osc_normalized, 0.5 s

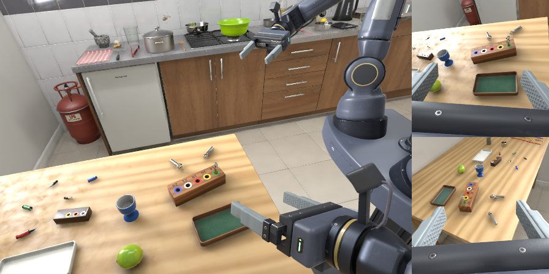R 410 -261 305, 74 57 -37, 60 -80 -3, 93. L 522 255 221, 48 -80 -36, -86 -35 -36, 110. Camera 621 494 542, -3 -81 -58, -99 9 -7

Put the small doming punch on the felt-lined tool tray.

[0.326, 0.473, -0.293, -0.311, 0.304, 0.076, -0.24, -0.001, 0.002, 0.000, 0.000, 0.000, 0.000, -1.00]
